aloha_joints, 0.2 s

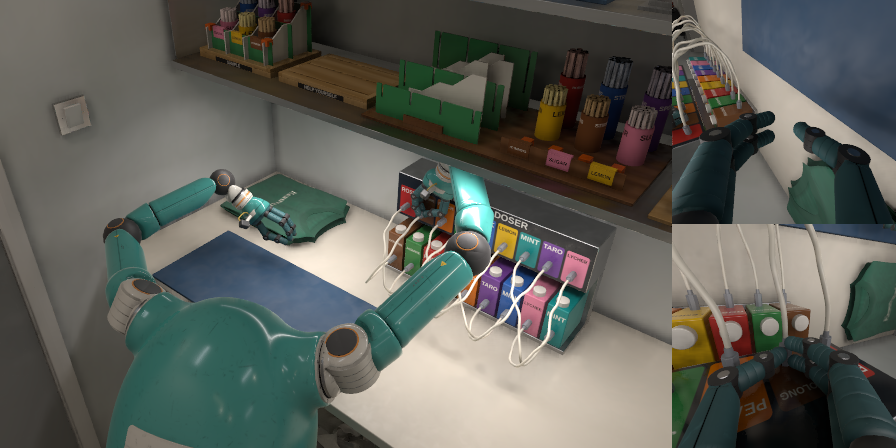R joints 130 66 -78 56 115 -91 -48, 661 -247 212, 18 34 -92, 29 88 38, 0, tips 0 -6 141, 12 9 145, -12 11 145. L joints 91 68 -47 87 123 -68 -59, 586 121 96, 5 -77 -64, 7 64 -77, 20, tips 0 19 145, 12 -18 146, -12 -18 146. Torso joints 369. Base. Camera -676 -485 1060, 78 28 -55, 34 -94 0
[1.580, 1.192, -0.818, 1.516, 2.147, -1.186, -1.026, 0.16, 0.000, 0.019, 0.145, 0.012, -0.018, 0.146, -0.012, -0.018, 0.146, 2.266, 1.145, -1.364, 0.976, 2.012, -1.585, -0.839, 0.00, 0.000, -0.006, 0.141, 0.012, 0.009, 0.145, -0.012, 0.011, 0.145, 0.369, 0.000, 0.000, 0.000]

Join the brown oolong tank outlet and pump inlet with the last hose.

[1.589, 1.191, -0.817, 1.511, 2.149, -1.193, -1.023, 0.16, 0.000, 0.020, 0.145, 0.012, -0.018, 0.146, -0.012, -0.017, 0.146, 2.289, 1.146, -1.411, 0.976, 2.042, -1.572, -0.846, 0.00, 0.000, -0.010, 0.142, 0.012, 0.010, 0.144, -0.012, 0.010, 0.144, 0.369, 0.000, 0.000, 0.000]
